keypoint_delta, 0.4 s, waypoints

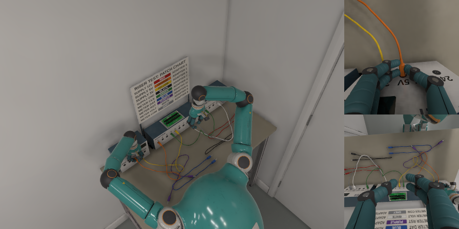R 48 1078 916, -5 100 6, -79 0 -62, 17, tips 0 -17 146, 12 16 146, -12 17 147. L -327 1386 908, -2 100 2, -87 -1 -50, 5, tips 0 13 144, 12 -11 146, -12 -9 146. Base. Camera 2305, -6 74 68, 100 8 0

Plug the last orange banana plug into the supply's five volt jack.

R549539556512500495495500505t500497500i500503500m500502499 L500492500496501497507501504t500503500i500496500m500497500 B500500500
